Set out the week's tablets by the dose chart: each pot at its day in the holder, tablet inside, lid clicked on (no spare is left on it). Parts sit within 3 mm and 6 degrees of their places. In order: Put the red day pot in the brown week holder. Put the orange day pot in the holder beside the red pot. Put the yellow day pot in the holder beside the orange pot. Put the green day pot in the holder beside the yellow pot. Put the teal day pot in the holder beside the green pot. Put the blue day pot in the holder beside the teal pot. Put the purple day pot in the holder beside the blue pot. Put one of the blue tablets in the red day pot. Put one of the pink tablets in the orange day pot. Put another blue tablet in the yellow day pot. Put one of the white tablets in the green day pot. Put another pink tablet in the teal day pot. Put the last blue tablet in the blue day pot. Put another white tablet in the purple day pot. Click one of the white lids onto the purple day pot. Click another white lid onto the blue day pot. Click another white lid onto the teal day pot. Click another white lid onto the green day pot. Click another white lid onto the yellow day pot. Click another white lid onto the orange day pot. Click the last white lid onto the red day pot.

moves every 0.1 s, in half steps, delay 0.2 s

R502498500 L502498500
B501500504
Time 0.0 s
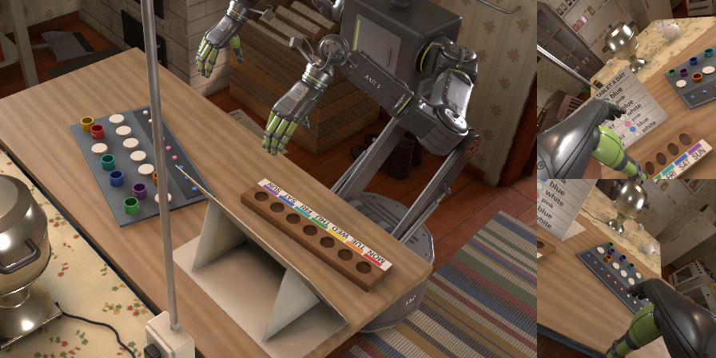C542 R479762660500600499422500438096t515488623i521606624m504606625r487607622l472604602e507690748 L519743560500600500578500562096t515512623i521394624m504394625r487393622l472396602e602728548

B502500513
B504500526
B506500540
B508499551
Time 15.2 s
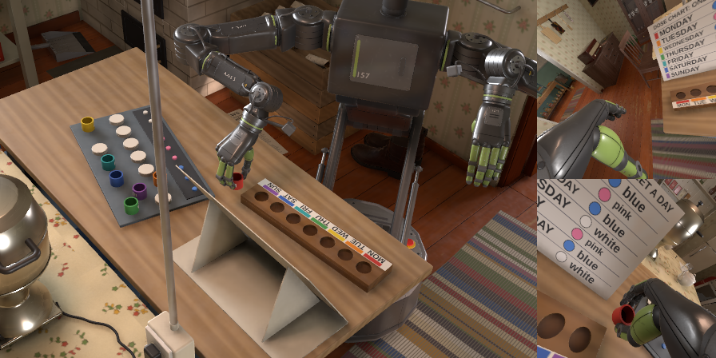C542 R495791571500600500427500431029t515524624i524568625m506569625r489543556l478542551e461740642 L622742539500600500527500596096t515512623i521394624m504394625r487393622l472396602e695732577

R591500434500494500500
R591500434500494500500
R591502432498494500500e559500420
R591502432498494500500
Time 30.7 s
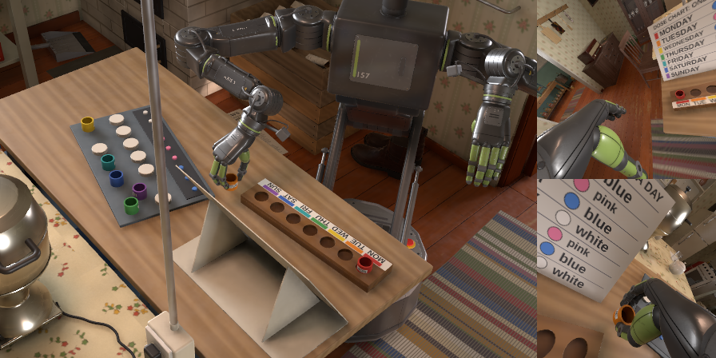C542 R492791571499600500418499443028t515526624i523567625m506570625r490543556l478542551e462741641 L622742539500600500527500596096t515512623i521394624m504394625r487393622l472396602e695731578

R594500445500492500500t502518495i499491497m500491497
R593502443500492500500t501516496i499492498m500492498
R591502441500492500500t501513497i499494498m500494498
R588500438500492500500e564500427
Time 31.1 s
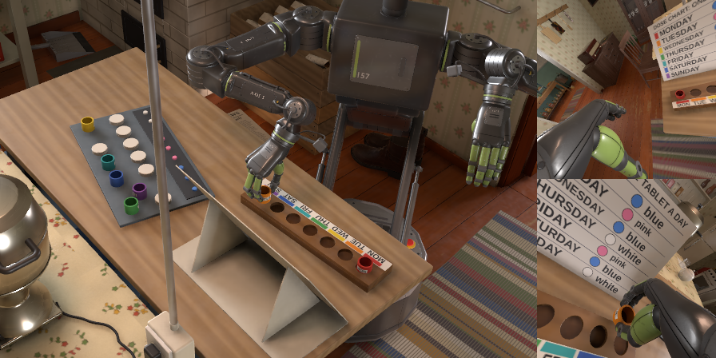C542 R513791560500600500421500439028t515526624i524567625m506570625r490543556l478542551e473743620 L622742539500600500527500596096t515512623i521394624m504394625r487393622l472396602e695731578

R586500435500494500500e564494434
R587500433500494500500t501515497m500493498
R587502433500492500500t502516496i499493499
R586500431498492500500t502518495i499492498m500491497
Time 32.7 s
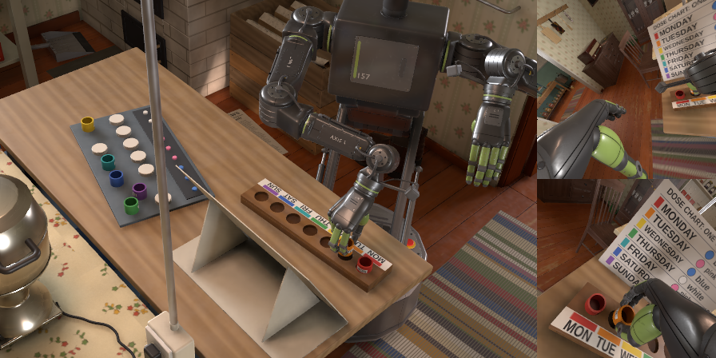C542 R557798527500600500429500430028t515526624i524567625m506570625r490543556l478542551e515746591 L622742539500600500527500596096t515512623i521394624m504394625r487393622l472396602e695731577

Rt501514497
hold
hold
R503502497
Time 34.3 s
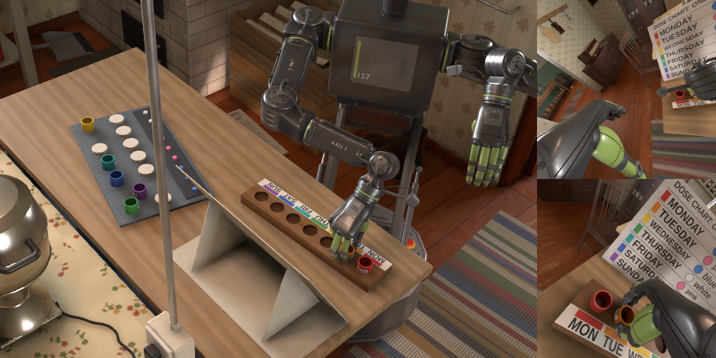C542 R558803527500600500429500430029t515525624i524567625m507570625r490543556l478542551e516749591 L622742539500600500527500596096t515512623i521394624m504394625r487393622l472396602e695731577

R503502497t502516496i499492498
Rm500492497
Rt501508498i499496499m500496499
Rt500499500i500501500m500500501
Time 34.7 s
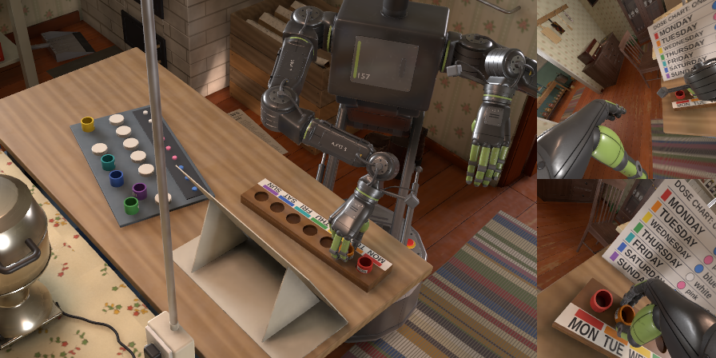C542 R558803527500600500429500430028t515526624i524567625m507570625r490543556l478542551e516749591 L622742539500600500527500596096t515512623i521394624m504394625r487393622l472396602e695731577

Rt500498500i500503500m500502500
Rt500496500i500504500m500504500
Rt500493500i500507500m500506499r500499502l500499501
Rm500505500r500496503l501497503
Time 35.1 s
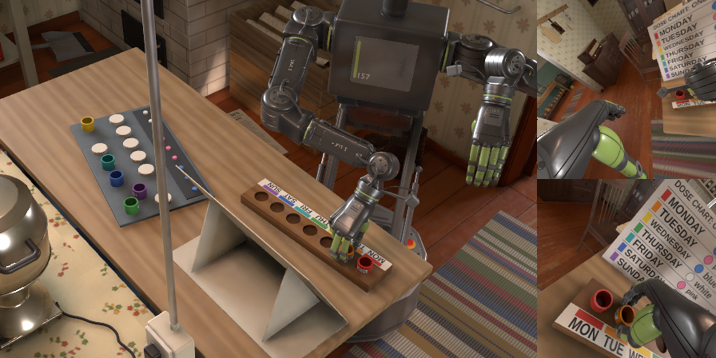C542 R558803527500600500429500430033t515523624i524570625m507573625r490543556l478542551e516749591 L622742539500600500527500596096t515512623i521394624m504394625r487393622l472396602e695731577

Rm500502500r500499505l501498505
Rr500499504
R501496496i500501500r500501505l500500502
R501488496l500500502
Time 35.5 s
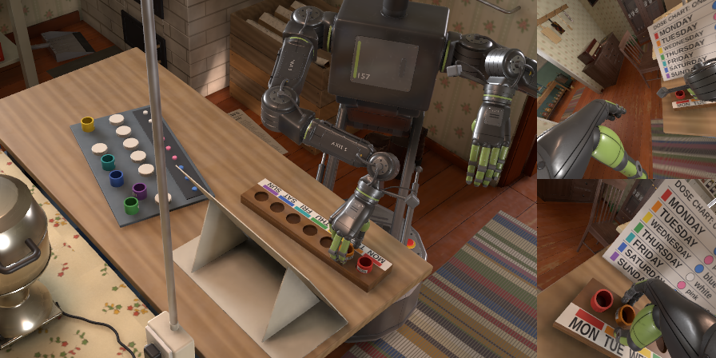C542 R558803527500600500429500430044t514517624i524576625m507577625r490541561l479539555e516749591 L622742539500600500527500596096t515512623i521394624m504394625r487393622l472396602e695731577

R498476500r500500503
R495466503l500500502
R481466512r500500502l500500502
R458476529500502500500r500499501e442484518
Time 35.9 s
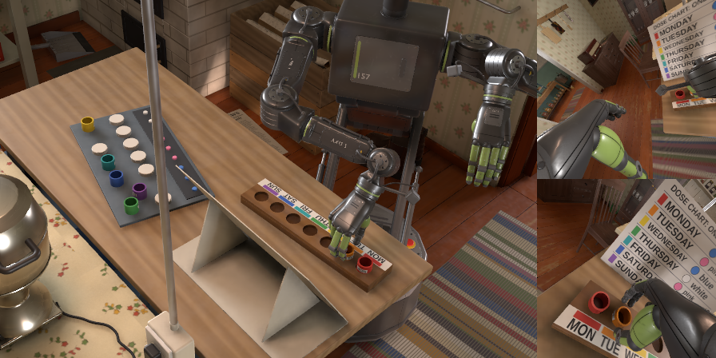C542 R557798527500600500429500430045t514517624i524576625m507577625r490541564l478539558e515747591 L622742539500600500527500596096t515512623i521394624m504394625r487393622l472396602e695731577

R437488546500504500500r500499501e420488529
R422496555502506500500e409496541
R415502561502506500500e407502551
R414500563500506500500e407498559
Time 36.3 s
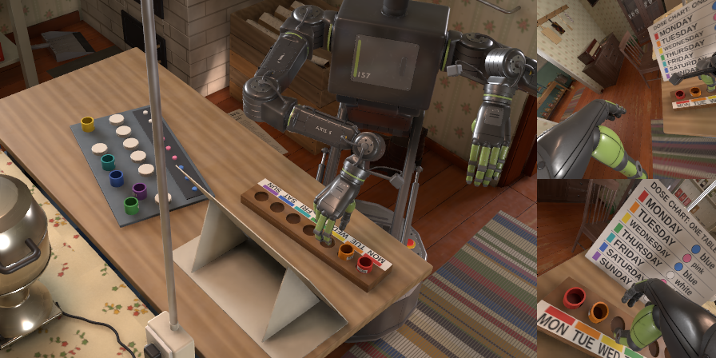C542 R544794537500600500427499432045t514517624i524576625m507577625r490540566l478539559e500745597 L622742539500600500527500596096t515512623i521394624m504394625r487393622l472396602e695731577

R414502563502506500500e412496564
R414504563502506500500e416498572
R414502563502506500500e420496579
R414502563502508499500e427496585
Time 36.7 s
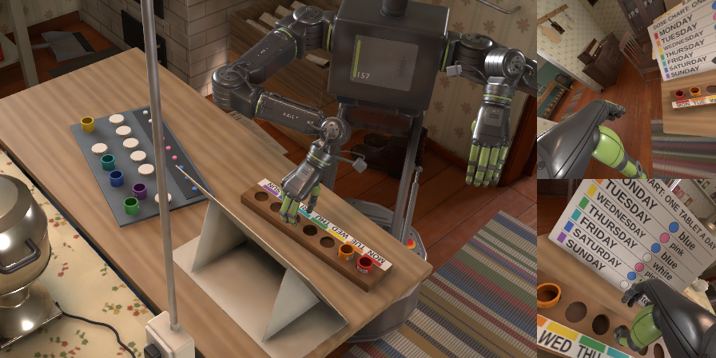C542 R525794551500600499424499435045t514517624i524576625m507577625r490540566l478539559e482744610 L622742539500600500527500596096t515512623i521394624m504394625r487393622l472396602e695731578

R415502561502508499500e431496592
R415502561502506500500e438494598
R415500561502506500500e443486605
R415500561502506500500
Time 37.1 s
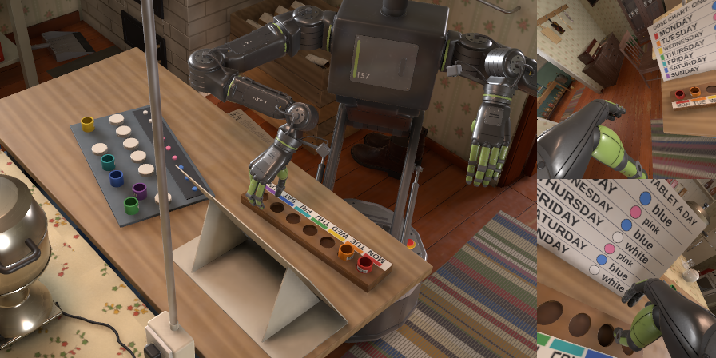C542 R506795565500600500421500439045t514517624i524576625m507577625r490540566l478539559e467743629 L622742539500600500527500596096t515512623i521394624m504394625r487393622l472396602e695731578

R415500561502506500500
R413502560500506500500
R413502560500506500500
R413502560502506500500
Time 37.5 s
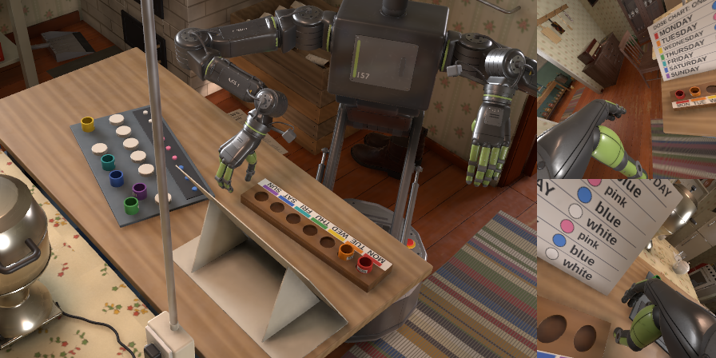C542 R486795579500600500418500443045t514517624i524576625m507577625r490540566l478539559e459741652 L622742539500600500527500596096t515512623i521394624m504394625r487393622l472396602e695731578

R413500560502506500500
R413500559500508500500
R413500559500508500500
R411502558500506502500
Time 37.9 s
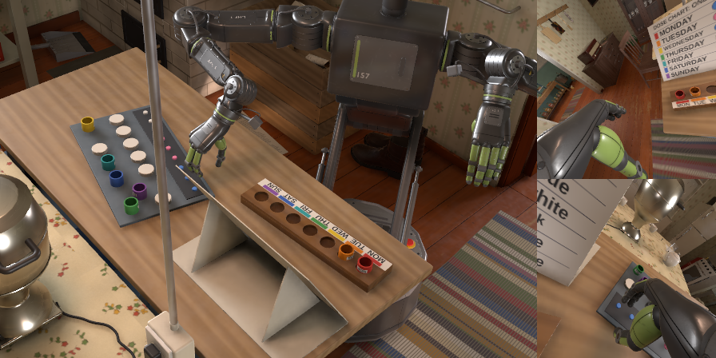C542 R467795593500600500415500447045t514517624i524576625m507577625r490540566l478539559e458738675 L622742539500600500527500596096t515512623i521394624m504394625r487393622l472396602e695731578

R409500558500506502500
R411500558500506500500
R411500558500506500500e525490572
R409500558502506500500e526494562
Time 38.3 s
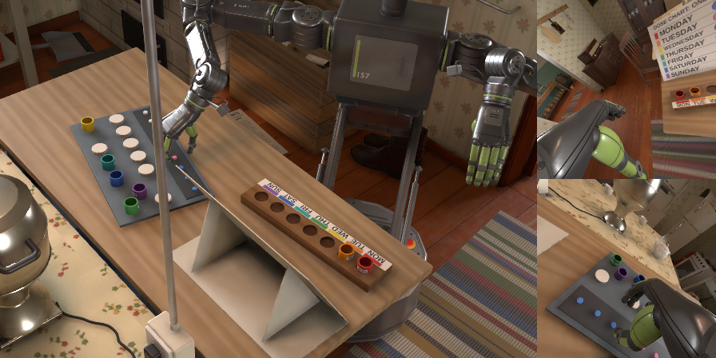C542 R447795607500600500413500451045t514517624i524576625m507577625r490540566l478539559e462734694 L622742539500600500527500596096t515512623i521394624m504394625r487393622l472396602e695731578

R410500556500506500500e523496549
R410502556500508500500
R410500556500508502500
R411500558501506502500
